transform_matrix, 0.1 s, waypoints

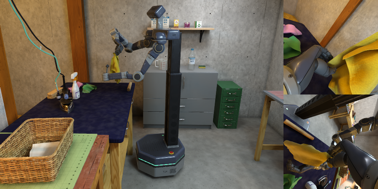R 422 -124 1203, 42 41 -81, -85 50 -19, 0, tips 15 39 125, 22 52 126, 4 50 125, -12 47 121, -27 48 110. L 488 -146 986, -63 -72 -28, -75 66 0, 32, tips 15 -24 125, 21 -71 125, 4 -71 125, -13 -71 121, -27 -73 109. Base. Camera 493 2037 1511, -14 -94 -32, -99 14 0
right matrix: -0.323 -0.847 0.423 0.422 -0.768 0.495 0.406 -0.124 -0.553 -0.194 -0.810 1.203; gripper: 0.000; thumb: 0.015 0.039 0.125; index: 0.022 0.052 0.126; middle: 0.004 0.050 0.125; ring: -0.012 0.047 0.121; little: -0.027 0.048 0.110
left matrix: -0.181 -0.755 -0.630 0.488 -0.212 0.656 -0.725 -0.146 0.960 0.002 -0.278 0.986; gripper: 0.032; thumb: 0.015 -0.024 0.125; index: 0.021 -0.071 0.125; middle: 0.004 -0.071 0.125; ring: -0.013 -0.071 0.121; little: -0.027 -0.073 0.109
base: 0.000 0.000 0.000

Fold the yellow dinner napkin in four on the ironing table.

right matrix: -0.329 -0.843 0.426 0.422 -0.765 0.502 0.403 -0.124 -0.553 -0.193 -0.810 1.203; thumb: 0.017 0.055 0.118; index: 0.021 0.042 0.122; middle: 0.005 0.045 0.123; little: -0.027 0.049 0.110
left matrix: -0.181 -0.755 -0.630 0.488 -0.212 0.656 -0.725 -0.146 0.960 0.002 -0.278 0.987; gripper: 0.022; thumb: 0.015 -0.028 0.125; index: 0.021 -0.064 0.125; middle: 0.004 -0.065 0.125; ring: -0.013 -0.065 0.121; little: -0.027 -0.067 0.109
base: -0.001 0.001 0.000
